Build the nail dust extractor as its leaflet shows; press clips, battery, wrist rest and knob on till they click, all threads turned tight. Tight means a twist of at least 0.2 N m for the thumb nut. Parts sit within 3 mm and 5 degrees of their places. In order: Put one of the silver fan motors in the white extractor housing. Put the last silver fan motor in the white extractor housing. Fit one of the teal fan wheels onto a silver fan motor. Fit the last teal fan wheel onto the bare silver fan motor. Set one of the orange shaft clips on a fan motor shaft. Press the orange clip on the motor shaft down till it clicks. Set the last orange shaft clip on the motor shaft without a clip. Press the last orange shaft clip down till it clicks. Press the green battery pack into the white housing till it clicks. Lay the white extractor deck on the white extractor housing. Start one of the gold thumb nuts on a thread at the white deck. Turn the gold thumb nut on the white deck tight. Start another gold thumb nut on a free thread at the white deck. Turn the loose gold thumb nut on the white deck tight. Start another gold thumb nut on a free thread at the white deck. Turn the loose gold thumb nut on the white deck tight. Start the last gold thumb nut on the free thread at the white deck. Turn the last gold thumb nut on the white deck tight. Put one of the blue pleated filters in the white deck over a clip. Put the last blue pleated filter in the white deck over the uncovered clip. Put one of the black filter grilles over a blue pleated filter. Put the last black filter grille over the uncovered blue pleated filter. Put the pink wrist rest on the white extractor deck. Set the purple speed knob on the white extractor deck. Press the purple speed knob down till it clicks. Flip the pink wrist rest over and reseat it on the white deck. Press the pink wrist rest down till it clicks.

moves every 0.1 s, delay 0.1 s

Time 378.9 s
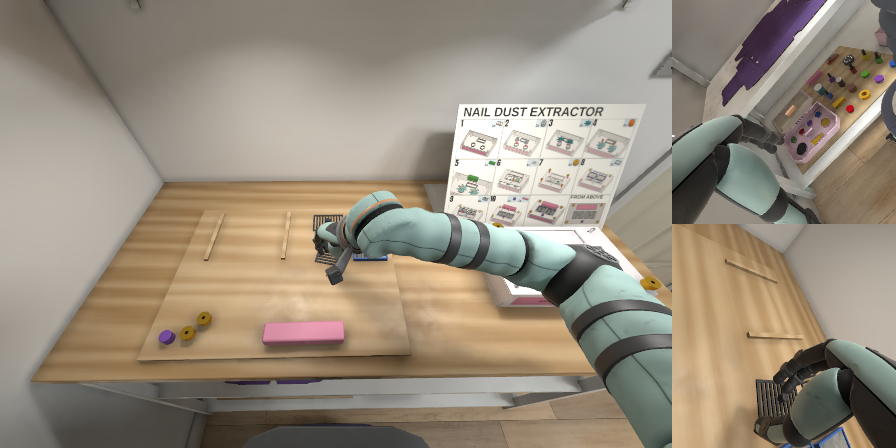C549 R494607319500600499438501578035t513516604i520563605m505563605e581578292 L416710222500600500500500400081t513510603i518411604m503411605e412600168 E500538

R451503479500482501500
R452502479500482501500
R452502479500482501500
R451502479500482501500e457504498
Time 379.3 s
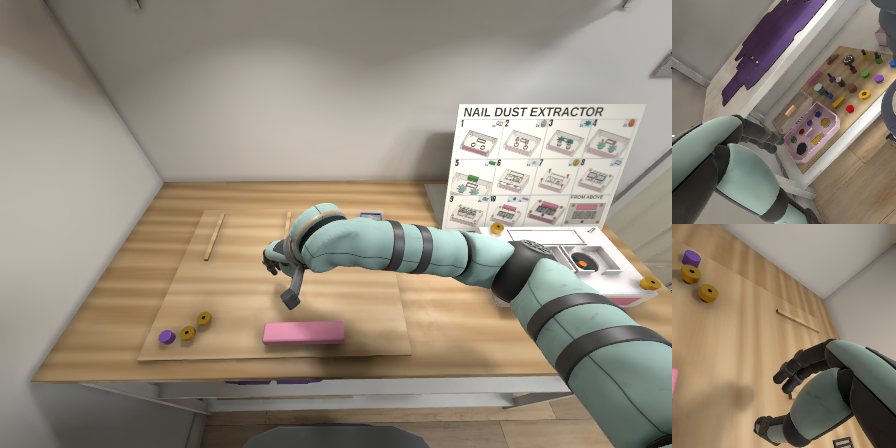C549 R472609310500600499418501557035t513516604i520563605m505563605e564580295 L416710222500600500500500400081t513510603i518411604m503411605e413600168 E500538

R451503479500481501500
R453502480501482501500
R457502481501484501500
R462501483500486501500
